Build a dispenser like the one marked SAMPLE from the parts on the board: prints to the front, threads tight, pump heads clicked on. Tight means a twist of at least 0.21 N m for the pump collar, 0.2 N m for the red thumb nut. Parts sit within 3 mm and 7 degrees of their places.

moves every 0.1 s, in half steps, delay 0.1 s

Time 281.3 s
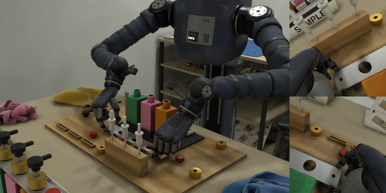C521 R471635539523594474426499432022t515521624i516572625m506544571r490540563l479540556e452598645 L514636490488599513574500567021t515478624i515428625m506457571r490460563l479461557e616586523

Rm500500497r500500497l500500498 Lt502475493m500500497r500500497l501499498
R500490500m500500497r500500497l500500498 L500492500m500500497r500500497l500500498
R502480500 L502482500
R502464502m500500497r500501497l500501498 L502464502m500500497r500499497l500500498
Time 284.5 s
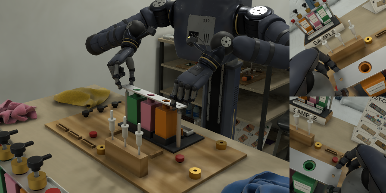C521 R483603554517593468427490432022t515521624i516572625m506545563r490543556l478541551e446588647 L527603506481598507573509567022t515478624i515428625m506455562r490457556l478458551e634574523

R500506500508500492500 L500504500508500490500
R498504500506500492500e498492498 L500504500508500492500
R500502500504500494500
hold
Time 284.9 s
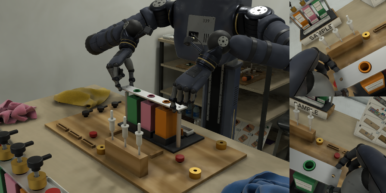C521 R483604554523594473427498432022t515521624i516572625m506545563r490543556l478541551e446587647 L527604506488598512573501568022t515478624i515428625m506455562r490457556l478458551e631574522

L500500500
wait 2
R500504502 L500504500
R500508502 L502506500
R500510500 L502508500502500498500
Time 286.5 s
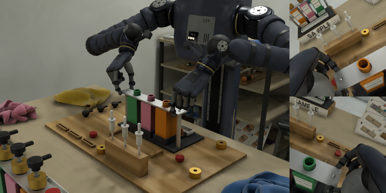C521 R483608554523594473427499432023t515520624i515573625m506545563r490543556l478541551e446588648 L528607506488598513574500568024t516479624i516427625m506455562r490457556l478458551e631575523

R500486502t500497500i500503500 L500484500t500503500i500497500
R500474500500496500500t500493500i500508500m500499503r500499502l500499502 L500476498t500508500i500493500m500501503r500501502l500501501
R490464490502482502500t500494500i500506500m500500506r500496503l501497503 L498470482498496498500m500501506r500503503l501502505
R478462476506466506500m500500506r500499505l501498505 L496476462496490496500t500504500i500497500r500501505l500501504
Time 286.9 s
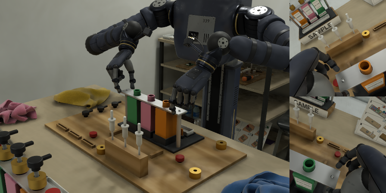C521 R483605554523594474427499431030t515515625i515577625m506544564r490543556l478541552e446587647 L528604506488598513574500568030t515484624i515422625m506455563r490457556l478459551e631574522

R460478454508446510500t500499500m500500506r500499503 L494506438494486492500m500500506r500501503
R446500436508432512500m500499505r500500502l500500502 L496546426492482490500m500500506r500500502l501501504e476506496
R438520430506426514500r500501503l500500502 L496578438490482490500m500501505r500500502l501501504e478518500
R442536432504424516500m500500502r500501504 L496594458490482490500r500500502e478526502
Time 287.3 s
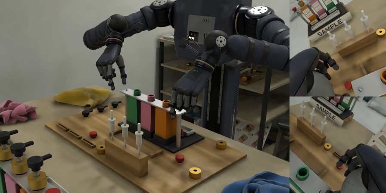C521 R476600546524596488456500410035t515512624i515581625m506544572r490541561l479539556e444581645 L527606494492599508567499574035t515488624i515419625m506456571r490459561l478460556e626573521

R448548438502422518500 L498592478492484492500m500500501r500500502l500500502
R452560444498424518500r500500502l501500502 L498580488492486492500r500500502
R458568452496424518500r500499501 L498560496494488494500r500500502
R466576460494426518500l500500501 L500540500496492496500r500500502
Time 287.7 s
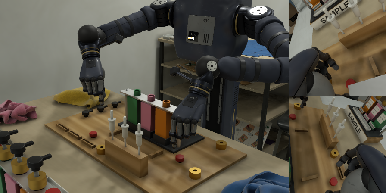C521 R464610533515599502511500401035t515512625i515581625m506544574r490542565l479539558e448579634 L527624487498600501557500582035t515488624i515419625m506456574r490459564l478461559e621579522

R476572472492432516500r500499501 L500518500
R486566482492442514500 L502506500r500501501
R492550490492458510500
R496534496494472506500
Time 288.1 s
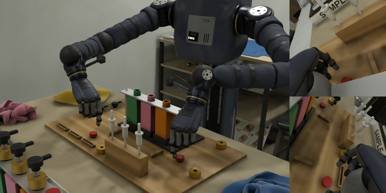C521 R458625527503600502557500418035t515512625i515581625m506544574r490540566l478539559e457581620 L527630487500600500554500584035t515488624i515419625m506456574r490459566l478461560e620582522

R498516500498486504500
hold
hold
hold
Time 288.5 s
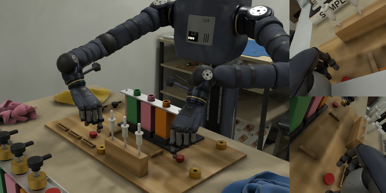C521 R457630526500600500567500426035t515512625i515581625m506544574r490540566l478539559e460581617 L527630487500600500554500584035t515488624i515419625m506456574r490460566l478461560e620582522

L500510500t500495500i500505500
L500522502
L500526504t500495500i500505500
R500500500 L500524502t500496500i500505500
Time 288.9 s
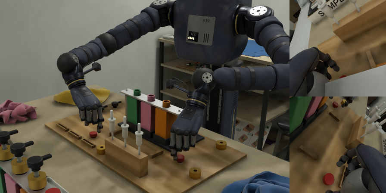C521 R457629526500600500567500426035t515512625i515581625m506544574r490540566l478539559e460581617 L527633487500600500555500584029t515484624i515424625m506456574r490460566l478461560e620583523

L500520500t500496500i500505500
L500514500t500496500i500505500
Lt499496500i499505500
Lt499496500i499505500
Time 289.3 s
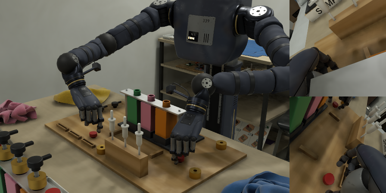C521 R457630526500600500567500426035t515512625i515581625m506544574r490540566l478539559e460581617 L527636487500600500555500584022t516480624i516429625m506456574r490460566l478461560e620585523

Lt500496500i500505500
Lt500495500i500506500
Lt500495500i500506500
Lt500495500i500506500
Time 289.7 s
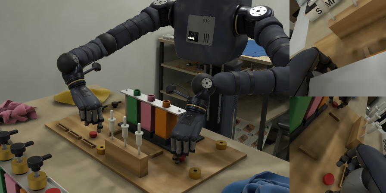C521 R457630526500600500567500426035t515512625i515581625m506544574r490540566l478539559e460581617 L527636487500600500555500584015t515475624i515434626m506456574r490460566l478461560e620585523

Lt501487496i502514495m500500499r500500499l501500499
Lt503473490i505527488m500500497r500500497l501500497
Lt505462482i508536480
Li506534482m500500497r500500497l501500497
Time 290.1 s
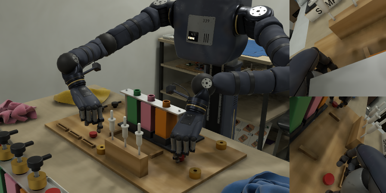C521 R457630526500600500567500426035t515512625i515581625m506544574r490540566l478539559e460581617 L527636487500600500555500584011t515473624i517438625m506456572r490460564l479461558e620585523

Lt505462483i506536481m500500497r500500497l501500497
Lm500500497r500500497
Lm500500497r500500497l500500498
hold
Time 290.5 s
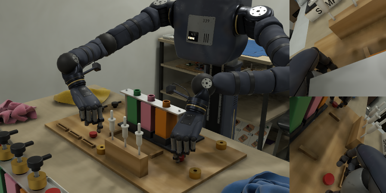C521 R457630526500600500567500426035t515512625i515581625m506544574r490540566l478539559e460581617 L527636487500600500554500584010t515472624i516438625m506456569r490460561l479461555e620585523

Lm500500497r500499497l500499498
hold
Lm500500497
L500498500r499499499l500499499
L500490500
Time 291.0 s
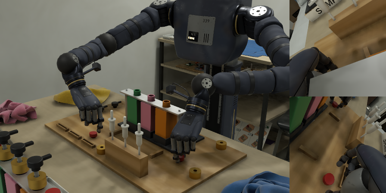C521 R457630526500600500567500426035t515512625i515581625m506544574r490540566l478539559e460581617 L527636487500600500554500584010t515472624i516438625m506456564r490460557l479460552e620585523

L500476500m500499499r500499499l500499499
L500458500
L500442500
L500422502500498500500r499498499l500499500e496464488
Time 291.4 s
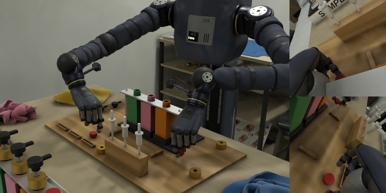C521 R457630526500600500567500426035t515512625i515581625m506544574r490540566l478539559e460581617 L527630487500600500554500584011t515472624i516438625m506455563r490459556l478459551e620583523

L500408502500492500500
L500410508502468500500
L500424516502442500500
L500434528500428500500
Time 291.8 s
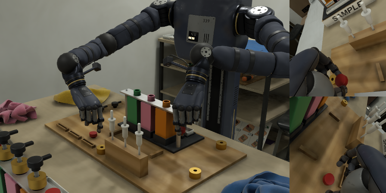C521 R457629526500600500567500426035t515512625i515581625m506544574r490540566l478539559e460581617 L527612488499600500540500592011t515472624i516438625m506455563r490457556l478458551e618576520

L500442540500426500500
L500452554500426500500e430476496
L502466562500428500500e436450494
L500482558500436500500e446424494
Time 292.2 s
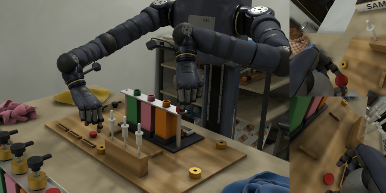C521 R457630526500600500567500426035t515512625i515581625m506544574r490540566l478539559e460581617 L527600498498600500488500599011t515472624i516438625m506455563r489457556l478458551e605572519

L502498548500448500500e462412496
Re500500502 L504508530500464500500e474438500
L504514514502480498500e482478502
L500512504502490498500e488498502
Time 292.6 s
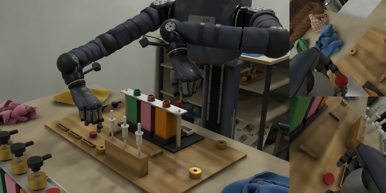C521 R457630526500600500567500426035t515512625i515581625m506544574r490540566l478539559e460581617 L527600506498600498456500590011t515472624i516438625m506455563r489457556l478458551e597558518

Le496496500
hold
hold
hold
